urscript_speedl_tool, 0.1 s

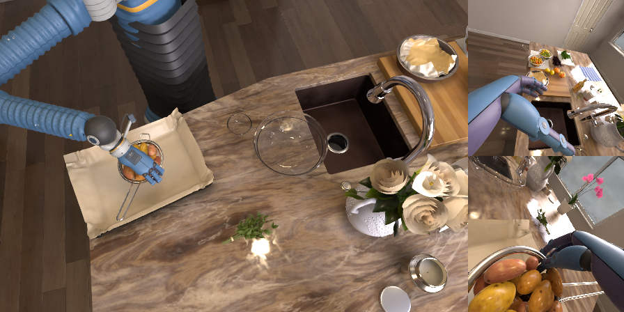R -311 965 389, 6 100 -3, 82 -7 -57, 0, tips 12 39 144, 26 53 142, 4 51 143, -10 47 138. L 311 560 859, 18 59 -79, -85 -32 -43, 116, tips 15 27 139, 23 -111 142, 6 -111 142, -11 -112 137. Camera 2027, -4 91 42, 100 4 0

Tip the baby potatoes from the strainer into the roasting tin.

speedl(in_tool([-0.003, -0.005, 0.009, -0.16, -0.41, -0.02]), a=5) # right
rq_move(255) # right
set_thumb([0.017, 0.002, 0.002]) # right
set_index([-0.009, -0.008, 0.004]) # right
set_middle([0.000, 0.000, 0.000]) # right
set_ring([0.000, 0.000, 0.000]) # right
speedl(in_tool([0.000, 0.000, 0.000, 0.00, 0.00, 0.00]), a=5) # left
rq_move(0) # left
set_thumb([0.000, 0.000, 0.000]) # left
set_index([0.000, 0.000, 0.000]) # left
set_middle([0.000, 0.000, 0.000]) # left
set_ring([0.000, 0.000, 0.000]) # left
